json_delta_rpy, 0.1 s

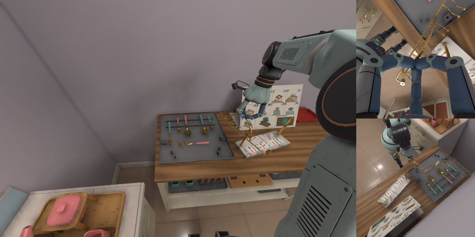R 440 -109 297, -13 17 -98, 33 -92 -21, 1, tips 0 -10 132, 6 5 133, -6 5 132. Base. Head -3 44. Camera 55 205 673, 72 -4 -69, -6 -100 0

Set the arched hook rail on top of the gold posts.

{"arm": {"position": {"x": 2.6, "y": -15.6, "z": 6.0}, "rotation": {"roll": -0.4, "pitch": 0.0, "yaw": -6.0}, "grip": 0.00}}
